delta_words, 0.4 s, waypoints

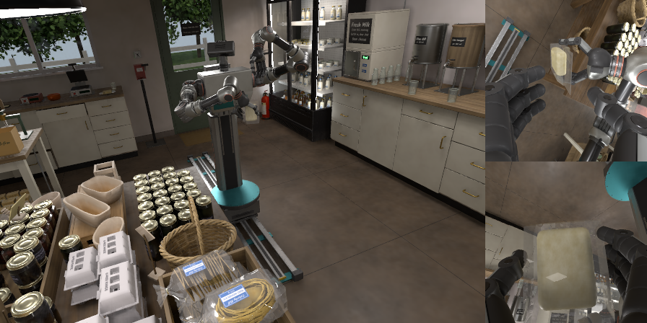R -2 526 1704, 37 84 39, -86 15 48, 90, tips 0 -56 144, 23 44 146, 0 51 147, -23 51 147. L 58 317 1829, -15 80 -59, -53 -56 -63, 50, tips 0 35 145, 23 -33 146, 0 -33 146, -23 -33 146. Base. Camera 830, -3 44 90, 100 8 0

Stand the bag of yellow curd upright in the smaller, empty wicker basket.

R right 21 up 5 away 8 tipaway 5 cw 6 tipleft 2 close 14t500510501i500491500m500496500r500496500 L left 7 down 39 near 29 tipaway 1 ccw 1 open 1t500500500i500500500m500500500r500500500
